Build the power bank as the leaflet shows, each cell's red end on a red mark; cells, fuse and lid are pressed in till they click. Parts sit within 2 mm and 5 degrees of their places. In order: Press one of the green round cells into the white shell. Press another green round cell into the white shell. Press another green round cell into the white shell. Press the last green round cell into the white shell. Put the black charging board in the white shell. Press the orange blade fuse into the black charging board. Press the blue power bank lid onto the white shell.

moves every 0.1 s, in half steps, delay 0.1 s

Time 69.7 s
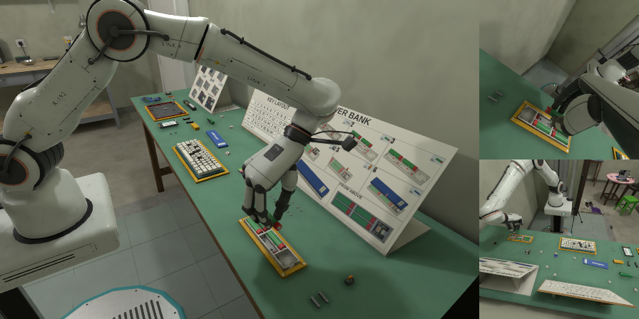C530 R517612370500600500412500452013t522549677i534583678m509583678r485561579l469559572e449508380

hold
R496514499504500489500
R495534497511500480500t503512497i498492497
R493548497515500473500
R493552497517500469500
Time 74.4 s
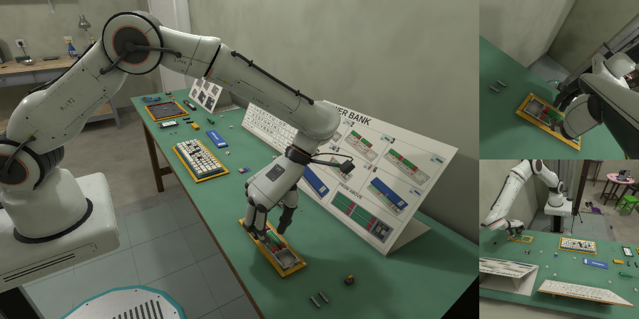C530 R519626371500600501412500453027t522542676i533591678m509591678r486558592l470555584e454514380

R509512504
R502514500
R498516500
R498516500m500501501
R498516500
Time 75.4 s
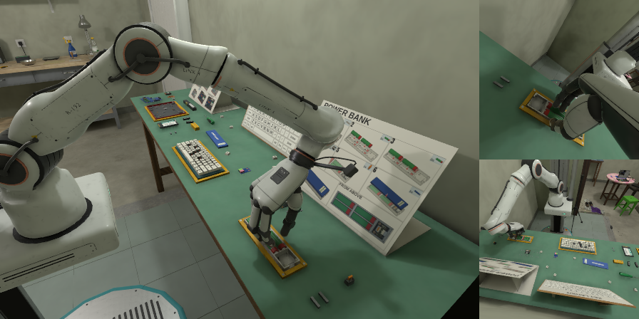C530 R521629372499600500412499453027t522542676i533591678m509590677r486557594l470555584e457519381

R504456509m500503502
R506440521m500500499
R510450533m500499499
R513470538
R512486532
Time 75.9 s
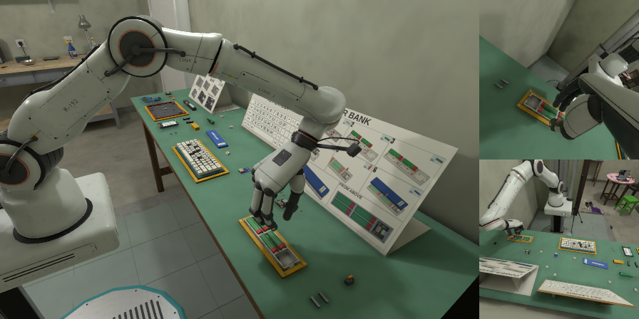C530 R523619377500600501412500453028t522542676i533591678m509592678r486557594l470555584e455516383

R506492523
R502496510
hold
hold
hold
Rt499498501i500503501m500499499
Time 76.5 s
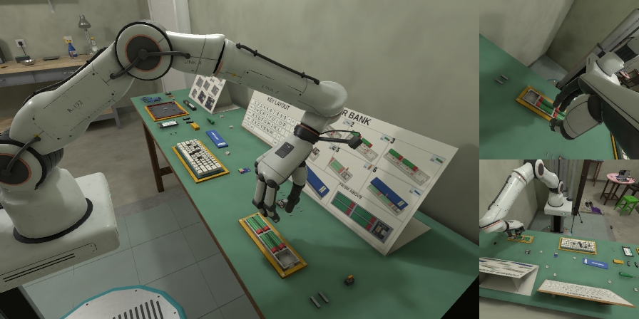C530 R525617381500600500412500453028t522542676i533591678m509591678r486557594l470555584e456518385

Rt499486503i499517504m499489492
Rt499467503i496533503m498474467
Rt501458500i492541499m499473446
Rt501460496i493535495m500487445
Rt500475496i493522495m502498467
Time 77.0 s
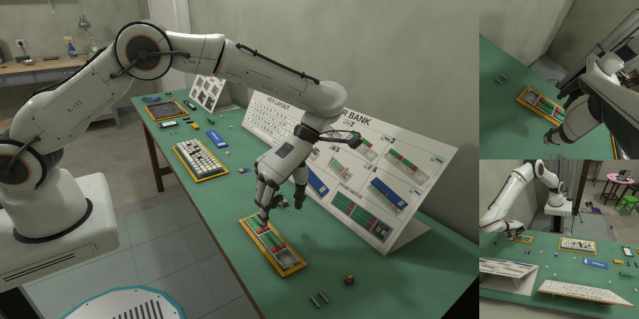C530 R525617381500600500412500453073t521503679i527633680m507561629r486557594l470555584e456518385

Rt500488497m501500487
Ri497503499m501500496
hold
R498496502500494500500t500510502i499495502
R499490504500482500500t500516502i500489502
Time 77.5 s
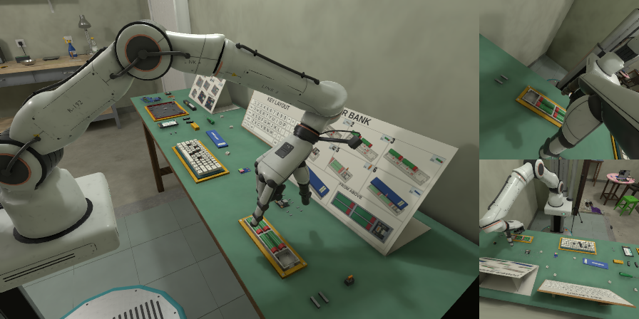C530 R525617381500600500412500453098t521485675i521648676m509562606r486557594l470555584e456518385

R502482510500466500500t500516501i500490501
R504476513498454498500t500511500i500489500
R505474515500444498500t500510500i500489500
R504472520502434498500t500513500i500488500
R506476519504430497500t500511500i500488500
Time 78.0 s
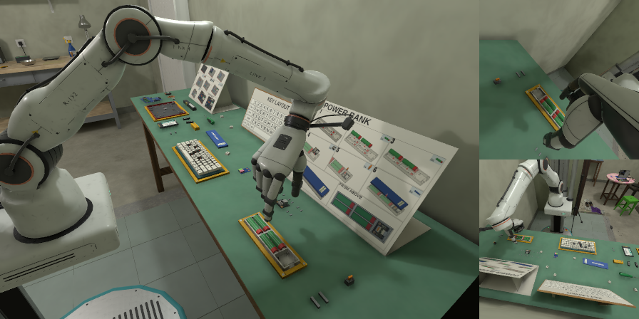C530 R526612384500600501438501422065t521508677i521628678m509562606r486557594l470555584e451511389

R506484519506430497500t500509500i500488500
R505490517511428496500t500508496i500488495
R505494515515430495500t500509489i500488487
R507496515516430497500t501510483i502488480
R509496515516430499500t500504489i502490485
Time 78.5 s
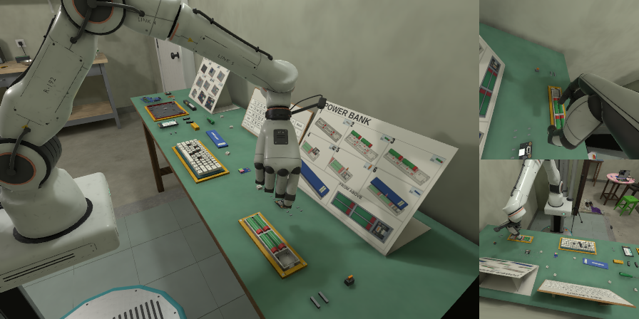C530 R528610389499599511499511401036t522526669i522606668m509562606r486557594l470555584e436498389

R509496515516430501500t501504490i502490493
R509496515517432503500t501508494i501490499
R511498516516432507500t502512495i501488500
R511498516514432508500i501495500
R511498516514432510500t501505499i501495499
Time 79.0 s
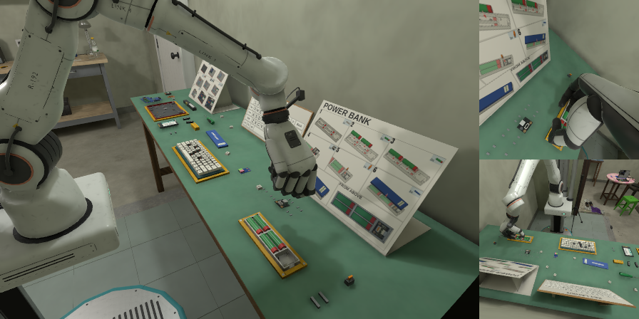C530 R530610395483596520558527423014t524539655i525588657m509562606r486557594l470555584e429491384

R511498516512432510500t500506500
R513500518510432512500t500497500i500498499m500500499
R514500520509432515500t500500499i500496499m500500497r500500498l500500498
R512500522506430513500t500503500i500500501m499500500r500500501l500500501
R509498525504430509500t500506500i500501501m500500501r500500501l500500501
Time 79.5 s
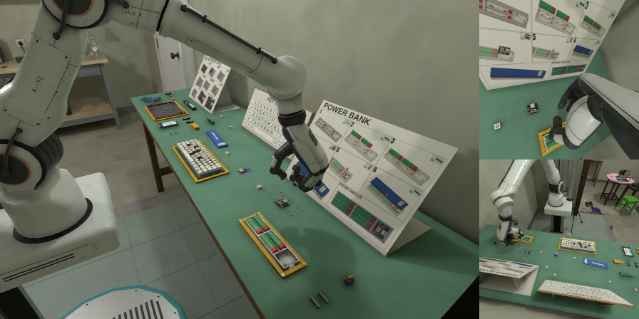C530 R532610400460591509588541475009t524542654i525584656m509562604r486557593l470555583e434494381

R507498525502430502500t500503500i500499500m500500501r500500501l501500500
R505498526503430493500t500502500i499500500m500500501l501500500
R500496524506432489500i500498499m499500500
R500496522508432486500i500501500m500500501
R500496520510432486500
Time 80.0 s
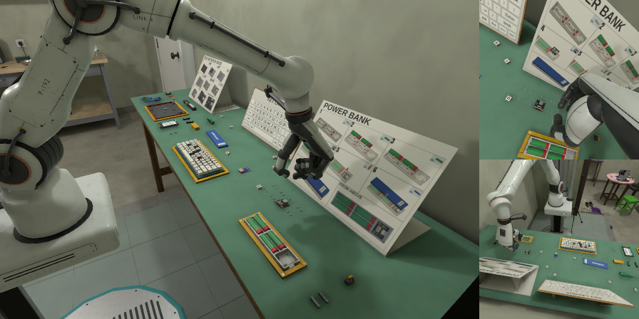C530 R534610405465592484585539536004t524547654i525585656m509561605r486557594l470555585e437497382

R500498520512432488500
R501498518514432489500
R501500516515434491500
R501498514517436493500
R501498516517434495500
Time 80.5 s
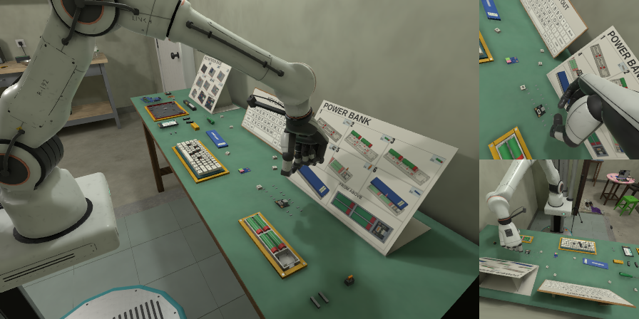C530 R536610410489597478548525584005t524547654i525586657m509561606r486557594l470555585e438497381

R502500514518432497500
R502500514518432501500
R504500513519432503500
R505502515517432505500
R506524513516438507500
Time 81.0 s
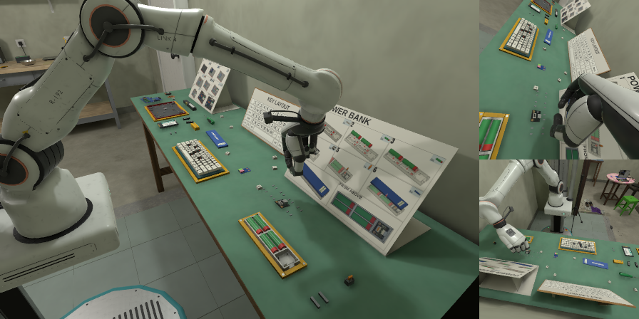C530 R538609415503600491487509599005t524547654i525586657m509561606r486557594l470555585e448506379

R506560511514448508500
R501584506509464506500
R498584502
R498566500500496502500
R498544500
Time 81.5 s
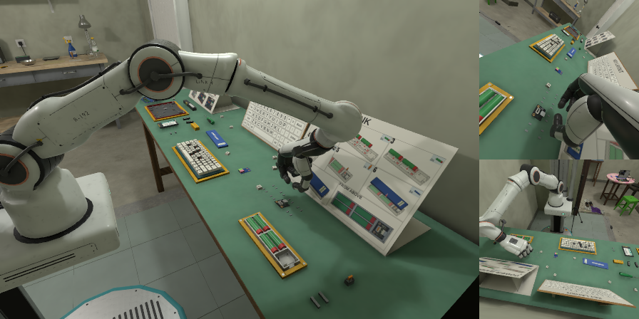C530 R539626418500600500454500589005t524547654i525586657m509561606r486557594l470555585e462526381

R498526500
R498508500
hold
hold
R498498498
R495500497500500502500
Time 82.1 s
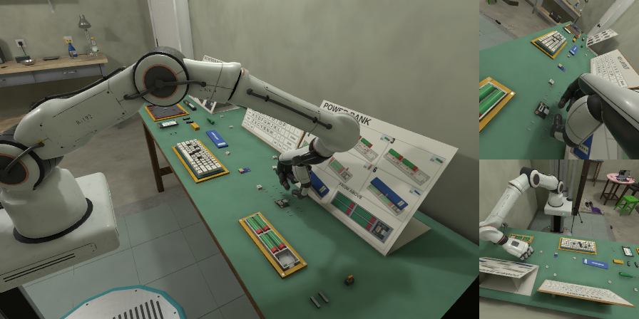C530 R539631418500600500454500589005t524547654i525586657m509561606r486557594l470555585e463529381

R493504495498500502500
R491506496497500505500
R489504496497500505500
R491504496499500504500
R491504496499500504500
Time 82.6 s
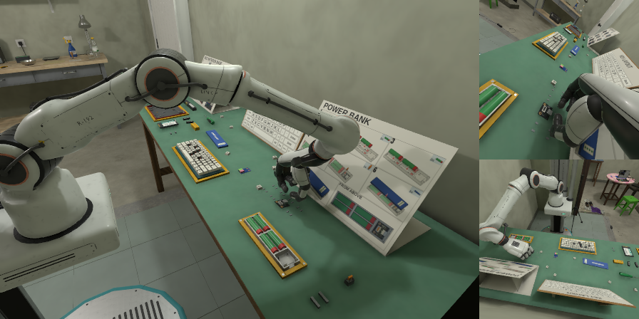C530 R537633417497600498454500589005t524547654i525586657m509561606r486557594l470555585e464530381

R491504496497500505500
R491504496497498505500
R491504496499498504500
R491506496499500504500
R491504496497500505500
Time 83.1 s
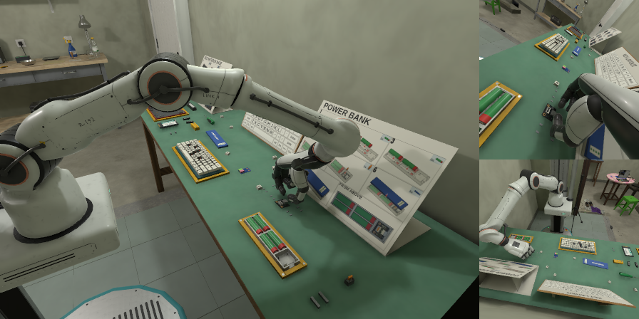C530 R535634416493600497453500588005t524547654i525586657m509561606r486557594l470555585e465532381

R491504496497500505500
R491504496499500504500
R491506496499500504500
R493508497
R496510499
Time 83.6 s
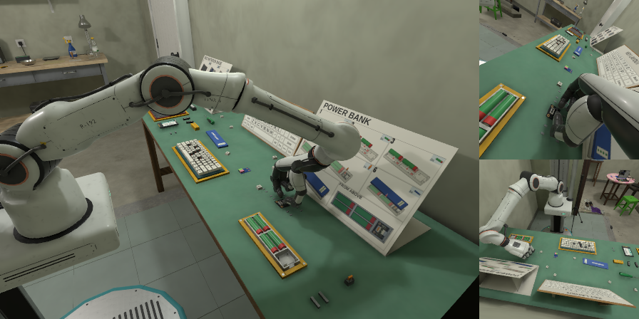C530 R533636414489599495453499588005t524547654i525586657m509561606r486557594l470555585e465534381

R498510498
R498508500
R498504500
R498498498
hold
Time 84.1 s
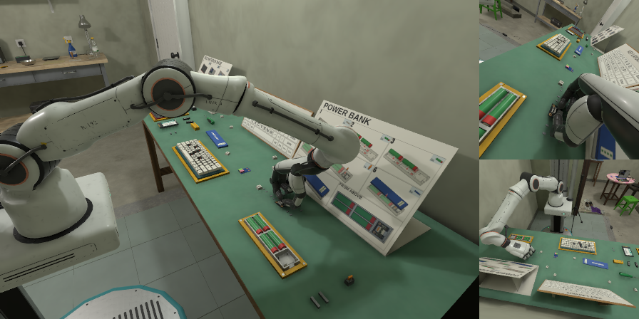C530 R533638415488599495453499588004t524547654i526585656m509561606r486557594l470555585e466535381

hold
hold
hold
hold
R498498500t500504500i500496500
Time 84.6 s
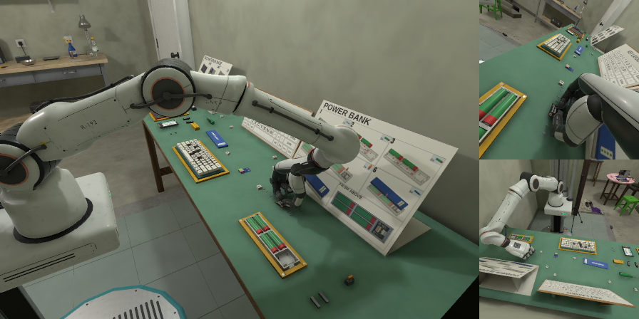C530 R533638414488599494453499588005t524547654i525586656m509561606r486557594l470555585e466535381

Rt500505500i500495500
hold
Rt500499500i500495500
Ri500495500
Rt500499500i500499500
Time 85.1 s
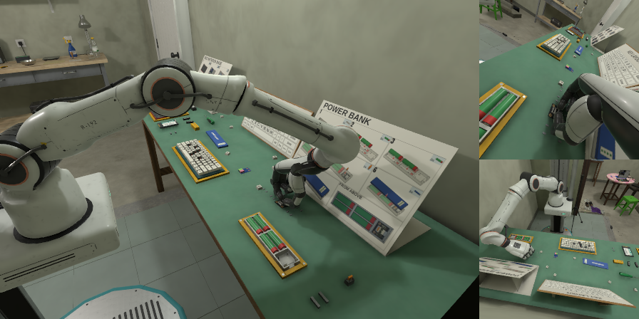C530 R533638414489599494453499588000t524551655i526580657m509561606r486557594l470555585e466535381

Rt501505498i501497498m500501497r500500498l500501498
Rt501510496i501493496m500499495r500500496l500500496
Rt502511495i502491495m500500495r500500496l501500496
Rm500500495r500500496l501501496
Rt501512495i502489494m500500495r500500496l501501496
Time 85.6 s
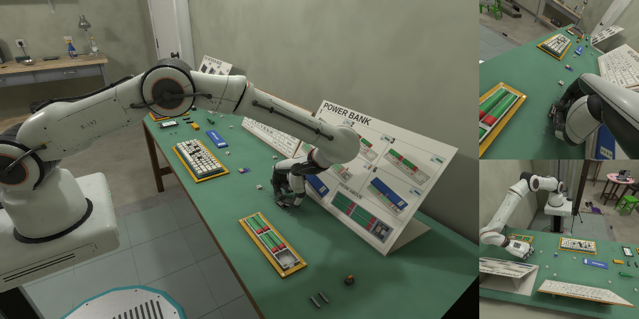C530 R533638414489599494453500588000t525550655i526579657m509561600r486557590l470556581e466535381

Rm500500496r500500496
Rm500500496r500501496l500501497
R500494498m500500496r499501496l500501497
R499476496500502500500m500500496r499501496l500501497
R497452492500506500500m500501496l500501497
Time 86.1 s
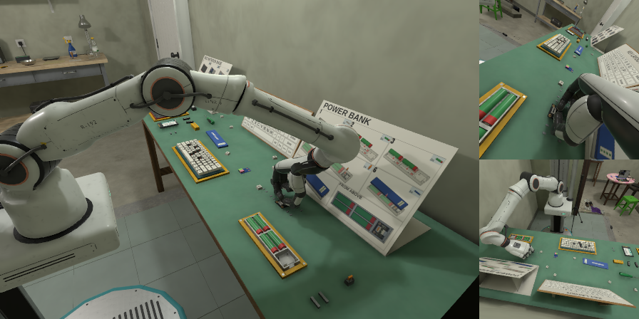C530 R533637414489599494453500588000t524551655i526579657m509562593r486558583l470558575e466535381

R496428487500510500500r500502498l500501498
R496412480500514498500m500502498r500502498
R494400469502524498500
R491404453502536498500r499502499
R490434431502552498500
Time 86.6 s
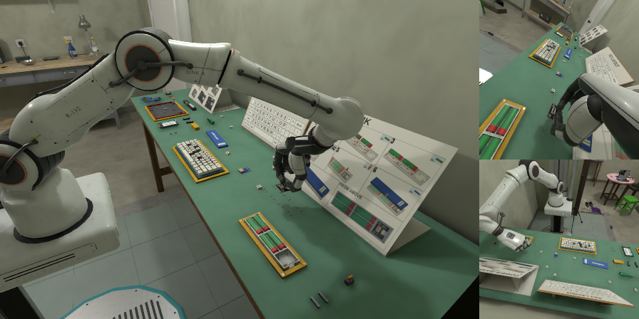C530 R532616409490599496468500595000t524551655i526579657m509564589r486560580l469559573e459521377

R487468419501562496500
R486490413501566496500
R486494413501566494500
R486498413499566492500
R484498413497566492500
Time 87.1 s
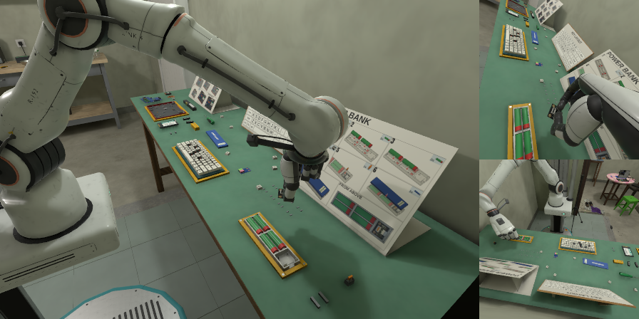C530 R530610387493600503526499597000t524551655i526579657m509564589r485561580l469559572e442501365

R485498415495564495500
R487500415495566495500
R487504417495566493500
R486520423493560493500
R489554441493546495500
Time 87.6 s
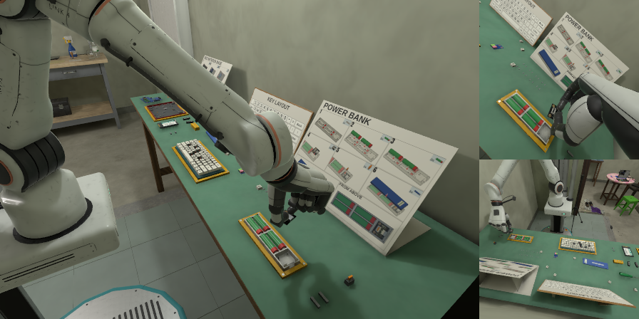C530 R527611364499600503578499563000t524551655i526579657m509564589r485561580l469559572e425489361

R493582463493530497500
R497586482496514499500
R497570496
R500546502
R498528502
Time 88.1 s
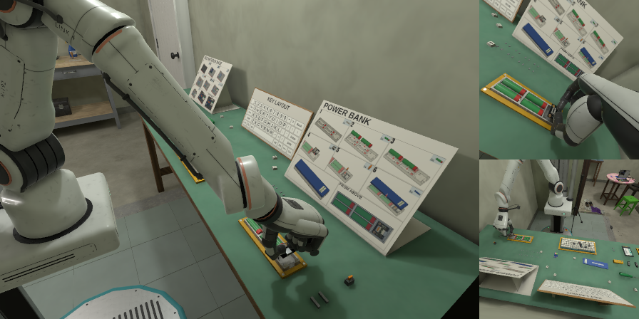C530 R526629357500600501588500547000t524551655i526579657m509564589r485561580l469559572e429492358

R498512500
hold
hold
hold
R503500504500502502500
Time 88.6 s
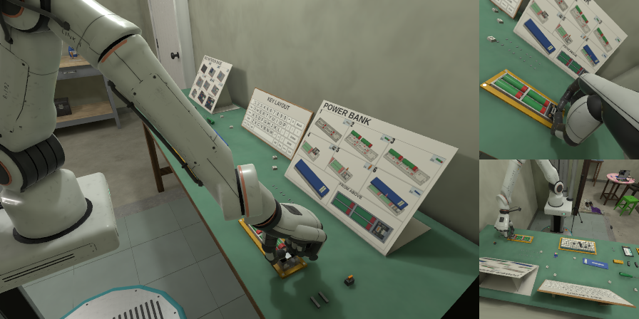C530 R526632357500600500588500547000t524551655i526579657m509564589r485561580l469559572e431494358

R507504505500504502500
R507510503
R502510502
hold
R498500500
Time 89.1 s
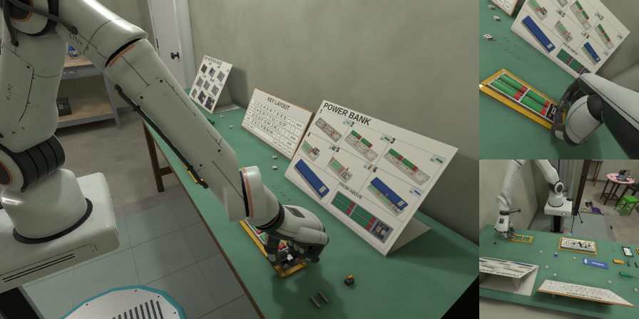C530 R528634357499600500589501546000t524551655i526579657m509564589r485561580l469559572e433495358

hold
hold
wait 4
R498500500502500502500
R496502501
R498506500t502513494i502490495
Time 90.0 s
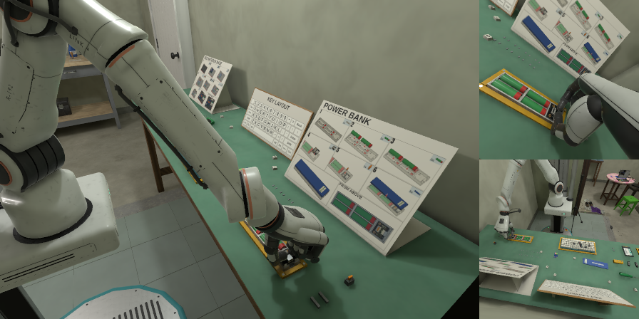C530 R527634357499600501589501546000t524551655i526579657m509564589r485561580l469559572e433495357

R498510500
R498510500
R498506500
R498498500
hold
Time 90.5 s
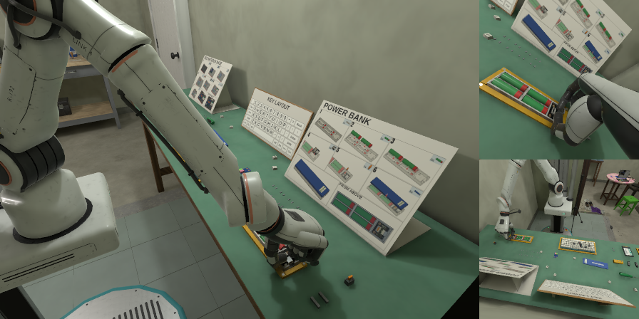C530 R527636357499600502589500545000t524551655i526579657m509564589r485561580l469559572e434496357

hold
hold
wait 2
Rt501509496i501492496
Rt500503499i500497499
Rt500499500i500501500
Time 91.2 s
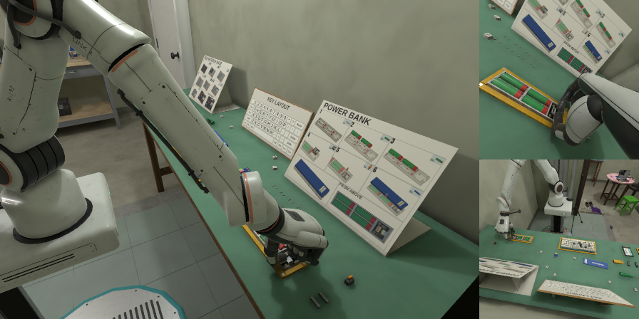C530 R527636357498600502589501546000t524551655i526579657m509564589r485561580l469559572e434496357

R498498500i500502500
Rt500498500i500503500
Rt500497500i500503500
Rt500498500i499503500
Ri499503501
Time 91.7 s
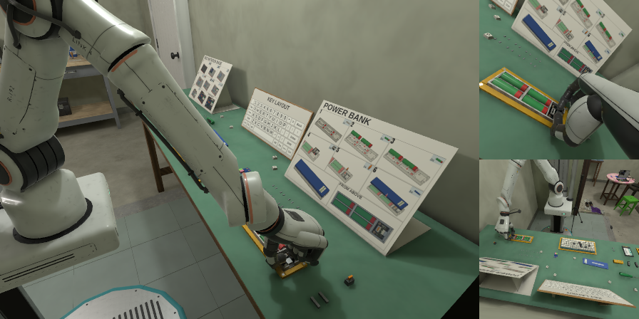C530 R527636357498600502589501546002t524548655i526581656m509564589r485561580l469559572e434496357

Ri499504501
R500496500r501500500l499500500
R500494500
R500484502i500504502
R498476500i500501500m500499506r500499502l501498503
R496470501500502498500t500501500i500499500m500499508r499497509l501499504
R496472501498502498500i500499499m500500508l502498508
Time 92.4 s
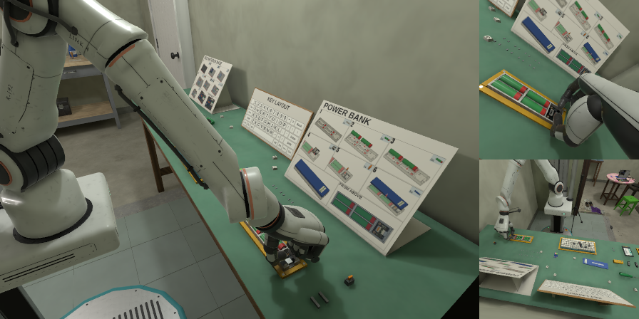C530 R527633357499600502589501545005t524548655i525585657m509563591r486560581l468558573e433495357

R498482502498500498500m499500508r500499504l501499505
Rm499499507r500500503
Rm500499505r500500503l500500502
Rm500500503l501500502
R500494498t500499499i499501500m500500502r500500503l501500502
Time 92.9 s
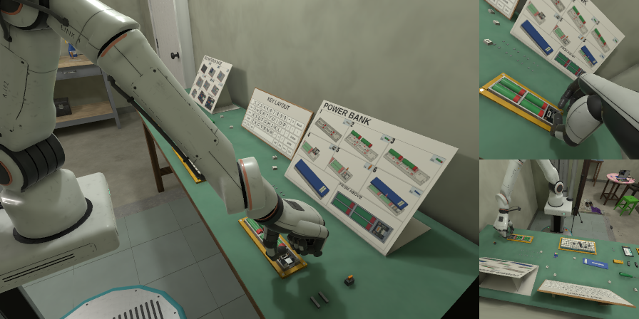C530 R527630357500600500589500545003t524549655i526585657m509562603r486558590l469556581e430493358

R504480497l501500502
R511460494t500499500r500499502
R522440488l500499502
R537432479
R561442467500498500500
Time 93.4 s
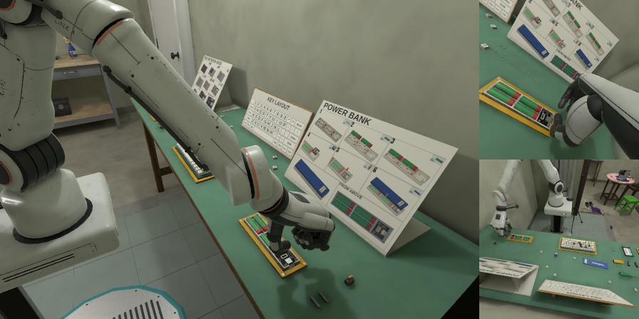C530 R530622356500600500589500545004t524548655i525586657m509562605r486557594l470556584e428491359

R581458455
R594480448
R596498448
R585524454500498498500
R572544461
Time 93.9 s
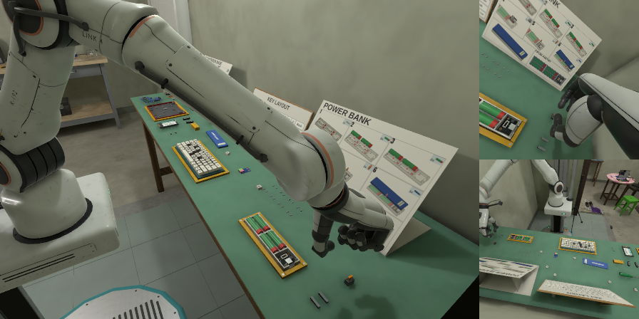C530 R552613344498600501589501546004t524548655i525586657m509562605r486557594l469555585e439501353

R544558476
R519558491
R502544500
R498528500
R498514500
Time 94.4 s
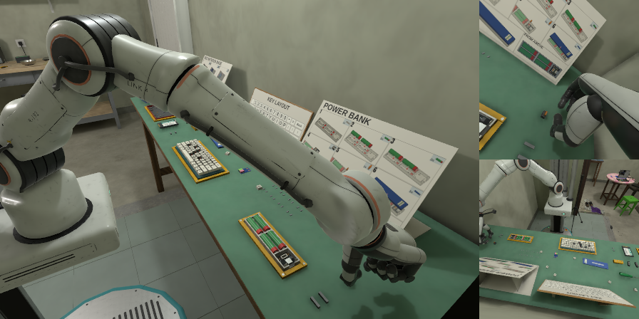C530 R563627338499600501588501547004t524548655i525586657m509562605r486557594l469555585e451514348

hold
hold
hold
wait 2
R496498503
R493502505500498500500
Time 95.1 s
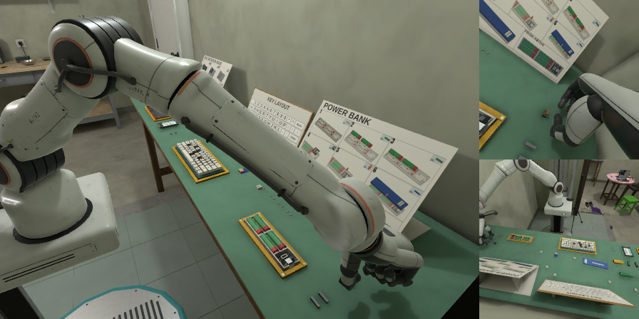C530 R563629338500600500588500547004t524548655i525586657m509562605r486557594l469555585e451515348

R493504507
R494504509500498500500
R492504510500496500500
R491504508
R491504508500498498500
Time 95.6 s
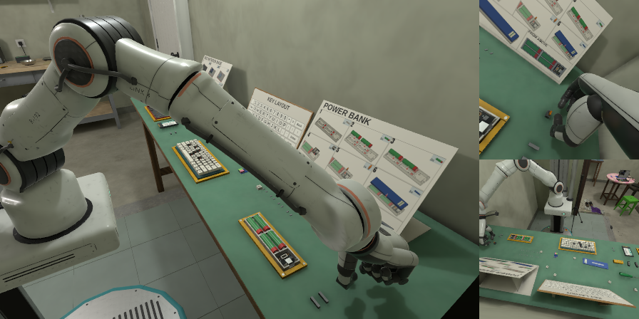C530 R562631340500600500587500549004t524548655i525586657m509562605r486557594l469555585e451515349

R493504507500498498500
R493504507500498500500
R492506510500496500500
R493506507
R496508503
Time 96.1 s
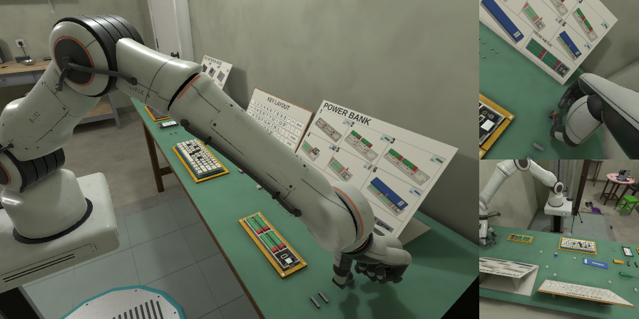C530 R560633342500600500586500551004t524548655i525586657m509562605r486557594l469555585e451514349

R498508500
R496510503
hold
R498500500
hold
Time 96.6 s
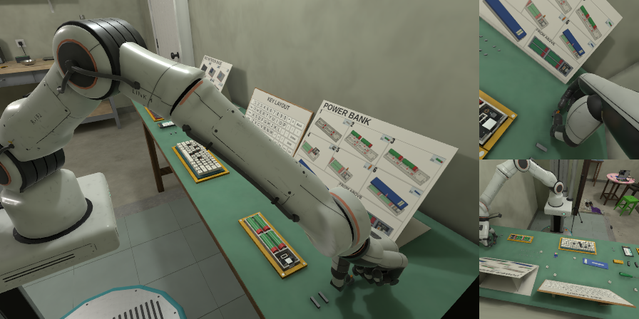C530 R560635342500600500586500551004t524548655i525586657m509562605r486557594l469555585e452515349

R498498500
hold
hold
R496496501
hold
Ri501500500m499500500
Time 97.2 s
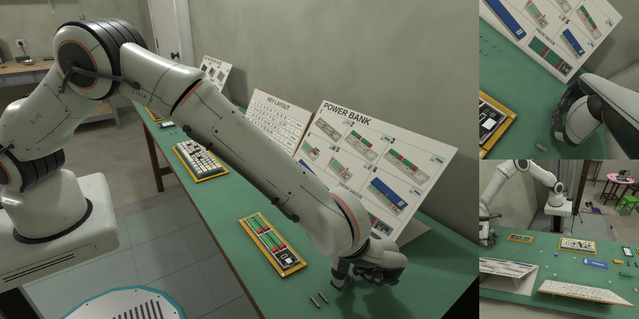C530 R560635342500600500586500551004t524548655i525586657m509562605r486557594l469555585e452516349

hold
hold
Rt500504500i499496500m501500500
Rt500505500i499495500
Rt500505500i500495500
Rt500503500i501494500
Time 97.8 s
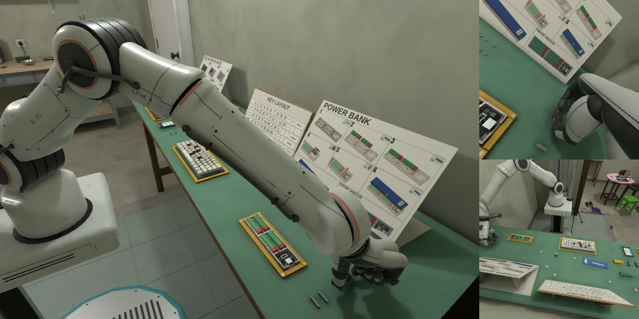C530 R560635342500600500586500551000t524552655i525582657m509561605r486557594l469555585e452515349

Rt500503500i501494500
Rt500499499i500499499
Rt500501498i500498498m500500499r500500499l501500499
Rt501503498i501497498m500500496r500500496l501501497
Rm500500495l501501496
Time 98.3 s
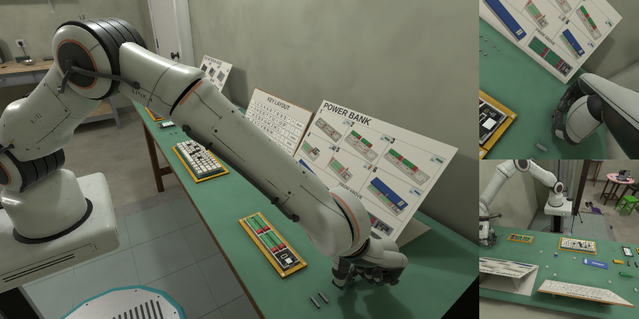C530 R560635342500600500586500551000t524552654i526579656m509562604r486557593l470555584e452515349

Rt501505498i501496498m500500495r500500496l501501496
Rt501506498i500495498m500500495r500500496l501501496
Rm500500496r500500496
Rm500500496r500501496l500501497
R496492503t501504498i501496498m500500496r500501496l500501497
